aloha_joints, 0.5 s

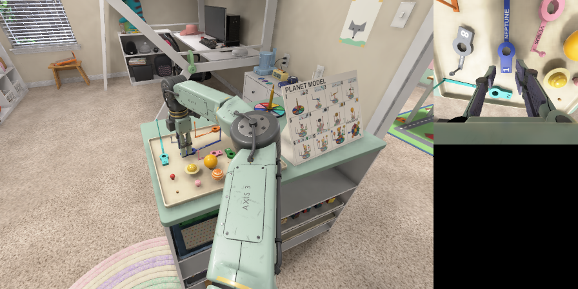R joints 24 105 -101 63 -72 88 97, 868 80 44, 0 0 -100, -86 -50 0, 39. Torso joints 540. Base. Camera 242 -6 533, 79 -6 -61, -7 -100 0
[0.416, 1.831, -1.758, 1.091, -1.255, 1.528, 1.688, 0.32, 0.540, 0.000, 0.000, 0.000]

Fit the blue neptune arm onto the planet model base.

[0.422, 1.809, -1.772, 1.119, -1.268, 1.498, 1.706, 0.32, 0.540, 0.000, 0.000, 0.000]
